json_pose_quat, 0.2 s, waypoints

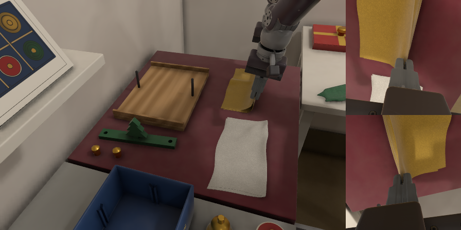R 341 -400 57, 10 -6 -99, 99 -4 10, 2. L 346 -207 54, 14 0 -99, -99 5 -14, 2. Base. Camera 350 473 533, 27 -72 -64, -95 -30 -6
{"right": {"position": [0.341, -0.400, 0.057], "rotation": [0.057, 0.721, 0.691, 0.012], "gripper": 0.002}, "left": {"position": [0.346, -0.207, 0.054], "rotation": [0.050, -0.689, 0.721, -0.047], "gripper": 0.002}, "base": [0.000, 0.000, 0.000]}

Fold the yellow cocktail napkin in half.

{"right": {"position": [0.314, -0.398, 0.035], "rotation": [0.042, 0.721, 0.691, 0.004], "gripper": 0.005}, "left": {"position": [0.319, -0.205, 0.033], "rotation": [0.038, -0.690, 0.722, -0.033], "gripper": 0.000}}
